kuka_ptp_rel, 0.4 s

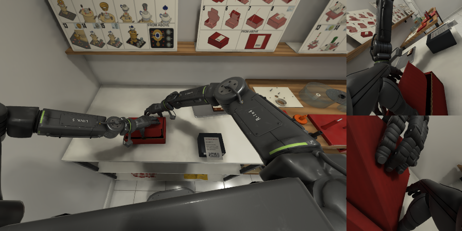R joints 79 9 -128 58 0 22 77, 566 46 835, 12 20 -97, 13 97 21, 81, tips 13 -11 103, 17 89 104, 3 89 105, -11 90 102, -24 88 86. L joints 91 41 -134 111 -26 -12 108, 453 61 889, 13 -24 -96, -46 84 -27, 81, tips 15 13 102, 17 -92 103, 4 -90 105, -10 -90 102, -23 -87 86. Torso joints 784. Base. Head -8 54. Camera 126 -9 1444, 58 -8 -81, -14 -99 0

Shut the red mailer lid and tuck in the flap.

R: PTP_REL {A1 -0.01, A2 -0.02, A3 0.00, A4 -0.05, A5 0.00, A6 0.03, A7 0.01}
R: GRIP(80.0)
L: PTP_REL {A1 -0.36, A2 -0.25, A3 -0.09, A4 -0.35, A5 0.20, A6 0.11, A7 -0.24}
L: GRIP(75.9)
L: SET_thumb({thumb_x -1.5, thumb_y -1.3, thumb_z 0.2})
L: SET_index({index_x 0.5, index_y 3.1, index_z 0.6})
